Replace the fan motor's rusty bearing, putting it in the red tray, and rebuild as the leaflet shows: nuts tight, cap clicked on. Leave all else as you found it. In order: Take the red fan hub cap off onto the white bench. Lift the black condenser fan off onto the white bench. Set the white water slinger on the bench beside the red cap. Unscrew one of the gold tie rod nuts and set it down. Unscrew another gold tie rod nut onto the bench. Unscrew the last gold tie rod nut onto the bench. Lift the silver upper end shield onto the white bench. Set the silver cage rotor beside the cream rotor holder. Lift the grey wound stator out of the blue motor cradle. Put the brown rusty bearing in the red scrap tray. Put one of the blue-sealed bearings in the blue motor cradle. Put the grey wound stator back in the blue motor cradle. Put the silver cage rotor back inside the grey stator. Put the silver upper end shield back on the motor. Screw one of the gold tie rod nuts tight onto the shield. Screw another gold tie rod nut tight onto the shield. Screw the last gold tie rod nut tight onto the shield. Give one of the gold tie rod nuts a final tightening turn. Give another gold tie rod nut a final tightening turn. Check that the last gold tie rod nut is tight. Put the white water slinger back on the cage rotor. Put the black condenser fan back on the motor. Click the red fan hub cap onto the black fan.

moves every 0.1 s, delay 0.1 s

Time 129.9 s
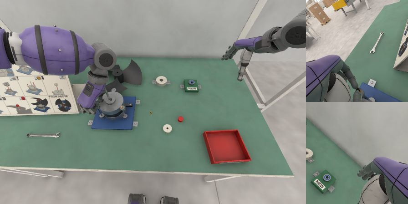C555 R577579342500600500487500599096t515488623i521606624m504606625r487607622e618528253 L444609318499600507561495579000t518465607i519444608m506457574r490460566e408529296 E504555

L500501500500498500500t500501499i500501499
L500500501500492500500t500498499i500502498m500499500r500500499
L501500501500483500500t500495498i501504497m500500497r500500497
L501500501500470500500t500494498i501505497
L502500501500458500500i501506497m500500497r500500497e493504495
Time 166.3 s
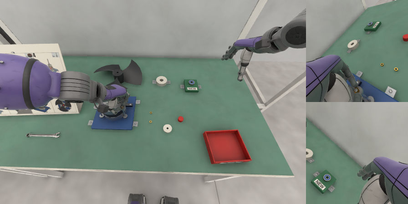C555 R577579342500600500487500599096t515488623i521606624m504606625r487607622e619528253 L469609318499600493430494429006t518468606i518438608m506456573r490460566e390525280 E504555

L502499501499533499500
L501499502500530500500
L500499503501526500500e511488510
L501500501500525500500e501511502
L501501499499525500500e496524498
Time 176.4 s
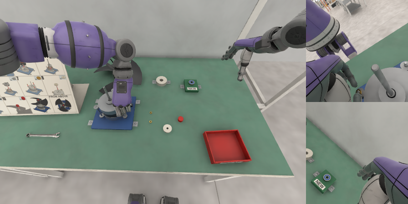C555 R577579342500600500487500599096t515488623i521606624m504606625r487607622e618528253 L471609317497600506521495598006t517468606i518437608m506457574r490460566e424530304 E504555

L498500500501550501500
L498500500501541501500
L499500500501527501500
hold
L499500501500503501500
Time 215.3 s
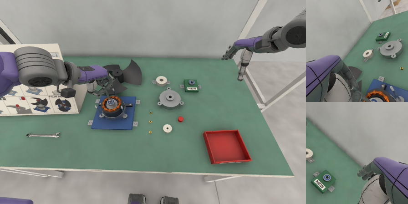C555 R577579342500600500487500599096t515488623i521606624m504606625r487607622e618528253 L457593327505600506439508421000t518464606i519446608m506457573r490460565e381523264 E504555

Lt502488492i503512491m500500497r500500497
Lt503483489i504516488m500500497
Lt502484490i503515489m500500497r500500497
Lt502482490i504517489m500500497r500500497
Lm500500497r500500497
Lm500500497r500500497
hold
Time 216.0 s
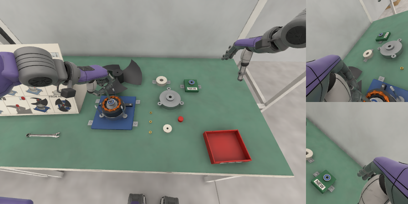C555 R577579342500600500487500599096t515488623i521606624m504606625r487607622e618528253 L457593327505600506439508421000t517464606i519446608m506457567r490460559e381523264 E504555

L499500500m500500497r500499497
L499499500
hold
L500498500m500499498r500499499
hold
L500497500
L501496500t502482488i504517487m500499499r500499499
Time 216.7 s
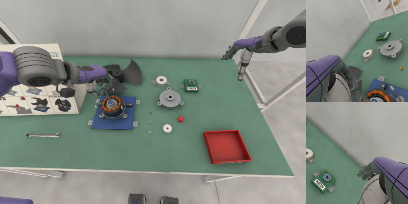C555 R577579342500600500487500599096t515488623i521606624m504606625r487607622e619528253 L456593327505600506439508421000t518464607i519446609m506456563r490458556e380523264 E504555

L501496500
L501495500
L500494500
L500491500
L500489500
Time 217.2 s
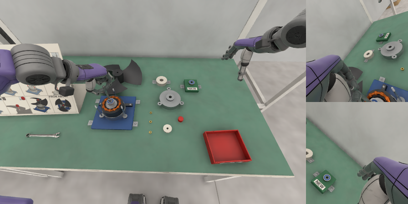C555 R577579342500600500487500599096t515488623i521606624m504606625r487607622e619528253 L456591327505600506439508421000t517464607i519446609m506455563r490457555e380523263 E504555

L501485500
L501484499
L500483499
L500485500
L500484500
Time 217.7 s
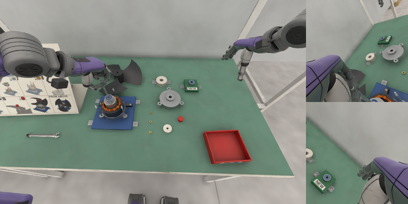C555 R577579342500600500487500599096t515488623i521606624m504606625r487607622e619528253 L457583327505600506439508421000t517463607i519446609m506455563r490457555e380521262 E504555

L500485500
L500485500
L500484500
L500484499
L501484499
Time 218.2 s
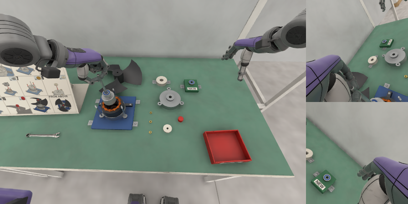C555 R577579342500600500487500599096t515488623i521606624m504606625r487607622e619528253 L456576327505600506439508421000t517463607i519446609m506455563r490457555e379520261 E504555

L501484500
L500484500
L500484500e500493499
L501483501
L506486505
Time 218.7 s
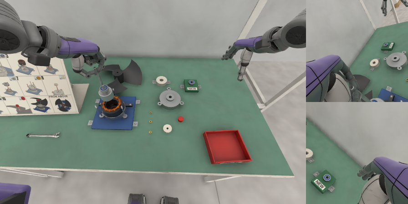C555 R577579342500600500487500599096t515488623i521606624m504606625r487607622e619528253 L457568327505600506439508421000t517463607i519446609m506455563r490457555e379518260 E504555

L510491508500499500500
L514495512500498500500
L517497515500498500500
L520498517500497500500
L522498518500497500500
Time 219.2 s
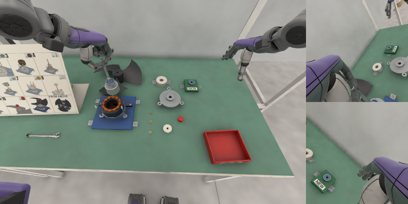C555 R577579342500600500487500599096t515488623i521606624m504606625r487607622e619528253 L466566334504600506442508419000t517463607i519446609m506455563r490457555e385513270 E504555

L524498520500497500500
L526498522500497500500e525488530
L528498524501496500500e527490530
L530498525501496500500e529490529
L532499527500496500500e533493530
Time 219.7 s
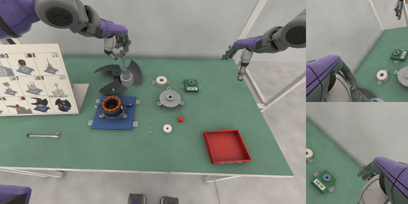C555 R577579342500600500487500599096t515488623i521606624m504606625r487607622e619528253 L480567346504600506447507415000t517463607i519446609m506455563r490457555e398508286 E504555

L534497529500496499500e536494529
L534498528501496499500e537497527
L532498527501496500500e535498523
L529498525501496500500e535499520
L528497524501496500500e533500517
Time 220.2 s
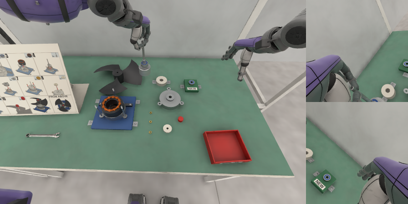C555 R577579342500600500487500599096t515488623i521606624m504606625r487607622e618528253 L496567359504600506453507412000t517463607i519446609m506455563r490457555e417507299 E504555

L525498522501497500500e530501514
L523499520500497500500e529501512
L522498519
L520500517501498500500t503483489i504517486
L516504513501498500500
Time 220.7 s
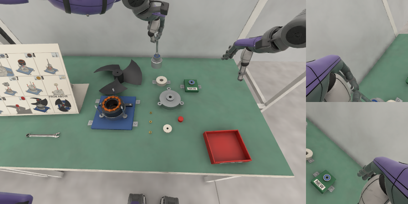C555 R577579342500600500487500599096t515488623i521606624m504606625r487607622e618528253 L509567370503600507457507410000t518464607i519446609m506455563r490457555e433508305 E504555

L513507511501498500500
L509509508
L507511506500499500500
L504512504
L503513502
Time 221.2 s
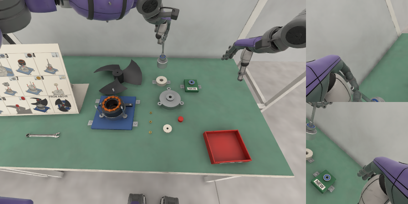C555 R577579342500600500487500599096t515488623i521606624m504606625r487607622e618528253 L513574374503600507459507409000t518464607i519446608m506455563r490457555e440512307 E504555

L501514501501499499500
L501515500
L500515499500500500500e502506501
L500515499e503505501
L500514500e502506501
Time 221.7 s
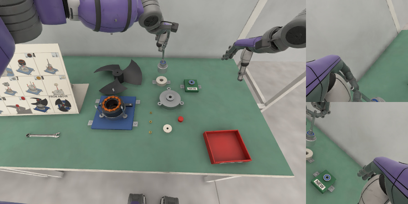C555 R577579342500600500487500599096t515488623i521606624m504606625r487607622e618528253 L514582374503600507459508409000t518464607i519446609m506455563r490457555e441516308 E504555

L500515500e502508501
L500513500e501508501
L500509499e501505501
L499508499e501505501
L500505500e501503500
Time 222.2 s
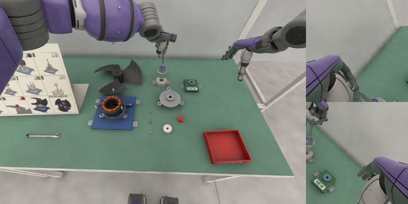C555 R577579342500600500487500599096t515488623i521606624m504606625r487607622e618528253 L514589374503600507459508409000t518464607i519446609m506455563r490457555e442520308 E504555

L500502500e501501500
hold
hold
hold
hold
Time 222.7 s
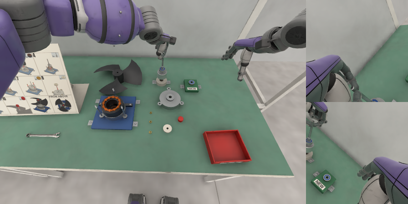C555 R577579342500600500487500599096t515488623i521606624m504606625r487607622e618528253 L514590374503600507459508409000t518464607i519446608m506455563r490457555e442521308 E504555

hold
L500501500
L500504500
L500505499
L500504499
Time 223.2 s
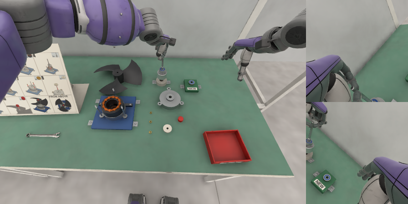C555 R577579342500600500487500599096t515488623i521606624m504606625r487607622e618528253 L514592374503600507460508409000t518464607i519446608m506455563r490457555e442522308 E504555

L500502499
hold
hold
L500498500
L500500500
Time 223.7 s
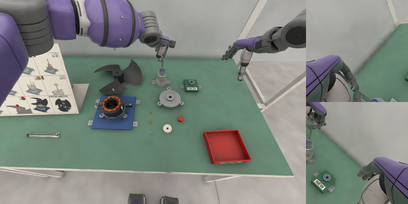C555 R577579342500600500487500599096t515488623i521606624m504606625r487607622e618528253 L514593374503600507460508409000t518464607i519446608m506455563r490457555e443523308 E504555

L500502500
L500503499
L500503499
L500504500
L500504500
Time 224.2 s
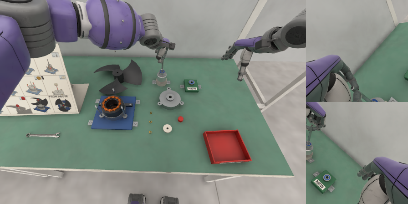C555 R577579342500600500487500599096t515488623i521606624m504606625r487607622e618528253 L514595374503600507459508409000t518464607i519446608m506455563r490457555e443524308 E504555

L500504500
L500504499
hold
L500498500
hold
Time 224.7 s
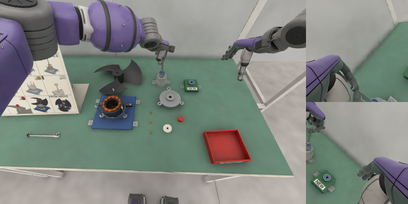C555 R577579342500600500487500599096t515488623i521606624m504606625r487607622e618528253 L514597374503600507459508409000t518464607i519446608m506455563r490457555e443525308 E504555

L500498500
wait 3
L500500500t501488493i503513491
Lt500496498i501504498
Lt500501500i500499500
Lt500502500i500498500
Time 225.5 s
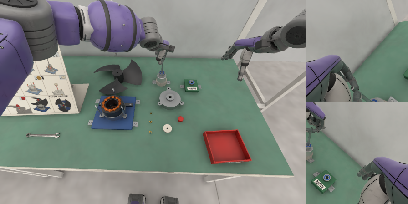C555 R577579342500600500487500599096t515488623i521606624m504606625r487607622e618528253 L514597374503600507459508409000t518464607i519446609m506455563r490457555e443525309 E504555

Lt500502500
Lt500502500i500498500
Lt500505500i499493500m500501502r500501502
Lt500503500m500501506r500501505
Lt499500500m500502507r500503506
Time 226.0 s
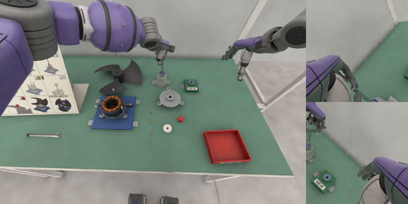C555 R577579342500600500487500599096t515488623i521606624m504606625r487607622e618528253 L514597374503600507459508409007t518470607i518439609m506456565r490458558e443525308 E504555

Lt500499500m500501507r500502506
L500499500i500500499m500500505r500501505
L500495500m500499504r500500504
L500490500
L500485500
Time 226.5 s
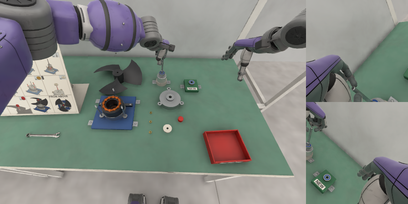C555 R577579342500600500487500599096t515488623i521606624m504606625r487607622e618528253 L514595374503600507459508409007t518469607i518437608m506456574r490460566e443524308 E504555

L500484500
L500486500
L500489500
hold
hold
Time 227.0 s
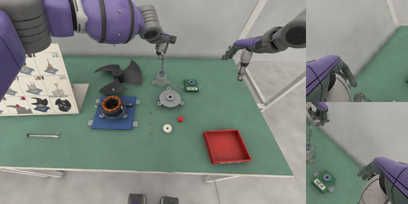C555 R577579342500600500487500599096t515488623i521606624m504606625r487607622e618528253 L514589374503600507459508409007t518469607i518437608m506456574r490460566e442521308 E504555

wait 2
Li500500501
Lt500503505i499495507m499500505r500500502
Lt500516515i497481516m499496523r500501516
Lt501530517i500468516m498473544r498486542
Lt499534510i503468507m498449543r497456552
Lt498526502i505481500m499444524r497442535
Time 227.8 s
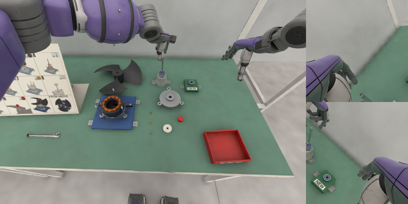C555 R577579342500600500487500599096t515488623i521606624m504606625r487607622e618528253 L514589374503600507459508409052t518492624i516409626m504441612r489455600e442521308 E504555

Lt497514498i504490498m501470505r500450511
Lm500485499r501476500
Lr500488498
hold
L499497499t500492501i500504501m500506500r500503499
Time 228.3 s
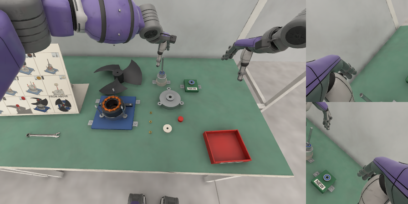C555 R577579342500600500487500599096t515488623i521606624m504606625r487607622e618528253 L514589374503600507459508409096t515512623i521394624m504394625r488395622e442521308 E504555

L498491498500501500500t500486501i500510501m500512500r500510500
L493487495499503500500t500484501i500512501m500512500r500512500
L485489488497507501500t500487500i500512500m500512500r500512500
L475494481495511503500t500487500i500511500m500512500r500512500e472489493
L468498475494514504500t500493500i500511500m500512500r500512500e466490490
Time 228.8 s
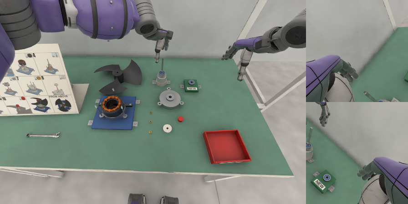C555 R577579342500600500487500599096t515488623i521606624m504606625r487607622e618528253 L509584370502600504453505412067t515493624i521410626m504411625r488409622e433517306 E504555

L464499472493516504500t500494500i500510500m500505500r500510500e463494487
L463500470493517504500i500505500m500505500r500505500e463497485
L463500470493517505500t500499500i500501500m500501500r500503500
L462501470493517506500t500490499i500505499m500504499
L463500470493517506500t500501500i500501500m500501500
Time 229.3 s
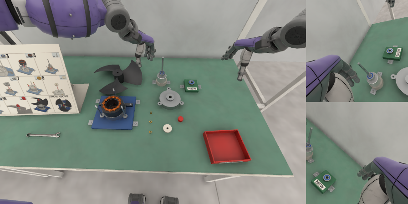C555 R577580343500600500487500599096t515488623i521606624m504606625r487607622e618528253 L490584356494600494430491429049t515485624i521421626m504420625r488421622e415516299 E504555

L464500470494517506500t500492499i500506499m500504499
L463501469494517506500t500503500i500499500m500500501
L463501469495517507500e475498481
L464503470495517507500
L466511472496516507500
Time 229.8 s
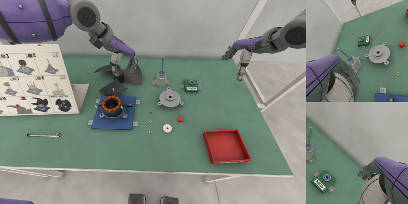C555 R577579342500600500487500599096t515488623i521606624m504606625r487607622e619528253 L468584338478597490413476457046t515483624i521423625m504422626r488422622e400516289 E504555

L472519477497513506500
L480529484497509505500
L490531491
L496524497499501501500
L499515499
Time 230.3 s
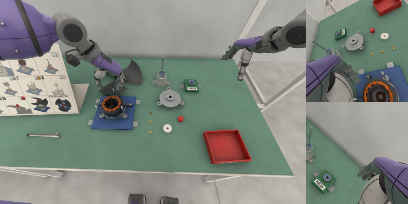C555 R577579342500600500487500599096t515488623i521606624m504606625r487607622e619528253 L459596331471595490410469470046t515483624i521422625m504422626r488422622e396521286 E504555

L500507500
hold
hold
L507503498e504497504
L513507495
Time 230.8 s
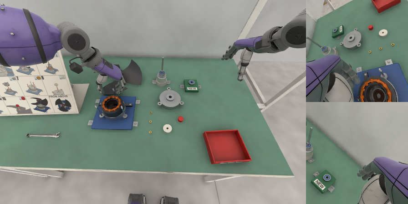C555 R577579342500600500487500599096t515488623i521606624m504606625r487607622e619528253 L459599331471595490410469470046t515483624i521422625m504422626r488422622e397522287 E504555

L518514494
L518520494
L512525496
L505528498
L501526499
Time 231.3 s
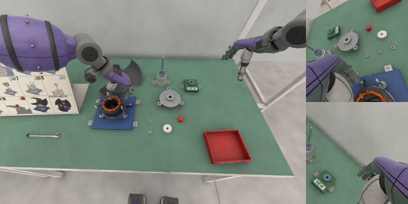C555 R577579342500600500487500599096t515488623i521606624m504606625r487607622e618528253 L466610329470595490410469470046t515483624i521422625m504422626r488422622e402526291 E504555

L500520500
L500514501
L500510500e503502502
hold
L500502500
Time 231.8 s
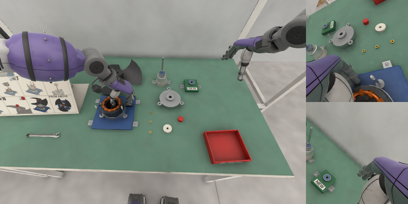C555 R577579342500600500487500599096t515488623i521606624m504606625r487607622e618528253 L466617329471595490410469470046t515483624i521422625m504422626r488422622e403529293 E504555

L499501500
hold
Lt500498500i500502500m500504499r500503500
Lt500496500i500504500m500506499r500505500
Lr500505500
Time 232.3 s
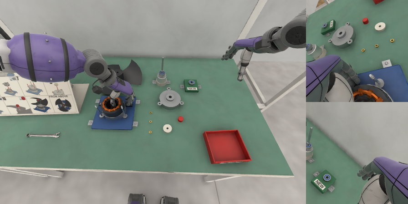C555 R577579342500600500487500599096t515488623i521606624m504606625r487607622e618528253 L466617329471595490410469470044t515483624i521424625m504424625r488423622e403529292 E504555

Lt500496500i500504500m500505500r500505500
Li500504500m500504500r500505500
Lt500497500i500504500m500504500r500505500
Lt500497500i500504500m500504500r500505500
Lt500497500i500504500m500504500r500505500
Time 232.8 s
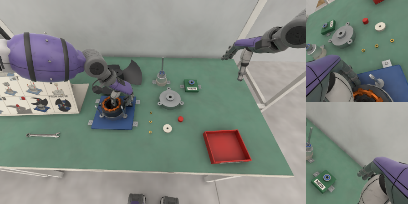C555 R577579342500600500487500599096t515488623i521606624m504606625r487607622e618528253 L466617329471595490410469470030t515477624i521431625m504432625r488432622e403529292 E504555

Lt500497500i500504500m500504500r500505500
L500500500t500497500i500504500m500499500r500505500
Lt500496500i500504500m500499500r500505500
Li500504500r500505500
Lt499496500i500499500r500505500
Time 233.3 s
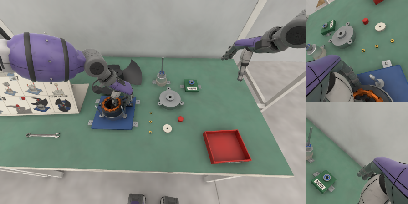C555 R577579342500600500487500599096t515488623i521606624m504606625r487607622e618528253 L466617329471595490410469470023t516472624i521436625m504432625r488440622e403529292 E504555

Lt499496500i500499500r500505500
Lt499500500i500501500m500501500r500498500
Lt501486496i500510498m500505499
Lt503473489i499518494m500509497
Lt503472488i499518493
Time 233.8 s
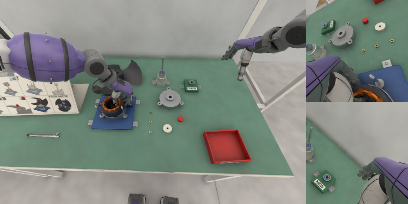C555 R577579342500600500487500599096t515488623i521606624m504606625r487607622e618528253 L466617329471595490410469470019t515469624i521437625m504433625r488440622e403529292 E504555

Lt504471489i499518494m501511496r500505498
Lt504473489
Lt504473489i499520493m500506498
Lr500501500
hold
Lt505469486i500522491m501507497
Lt505473489i500520493m501506498
hold
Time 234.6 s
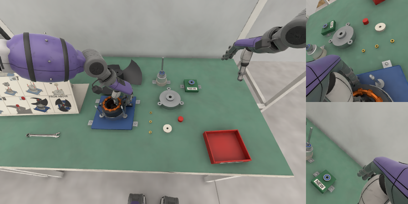C555 R577579342500600500487500599096t515488623i521606624m504606625r487607622e618528253 L466617329471595490410469470016t515468624i522437626m504436625r487443621e403529292 E504555

Ri499500500m500493500r500498500
Ri497500500m500467494r500480501
Ri495500500m501445473r501448487
Rm502451457r502439457
Ri497500500m502475462r502461448
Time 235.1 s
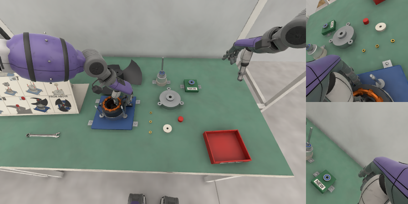C555 R577579342500600500487500599072t515488623i516604624m505547590r489543592e618528253 L466617329471595490410469470016t515468624i522437626m504436625r487443621e403529292 E504555

Rm501493480r502489463
Rm500498493r501499488
Rm500499495r500500495
Rt500502501i500493502m500500496 L500500499t504471488i498521492
Rt500508501i500488501 L500499499500500502500t505467485i498523490m500508497
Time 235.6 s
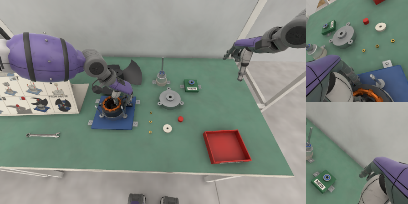C555 R577579342500600500487500599068t515489623i515601625m506543575r490540566e618528253 L466617329471595490410469470016t515468624i522437626m504436625r487443621e403529292 E504555

R499500500t500512501i500485501 L500497499500500503500t505464482i498526489m500509497
R492500498500499500500t500513501i500489500 L501496500500500504500t506462480i498527488m500510496
R482500497i500489500 L501494501501500504500
R469501495500498500500i500488500 L502492501501500503500
R458502494500496500500t500503498i500489500 L502489500
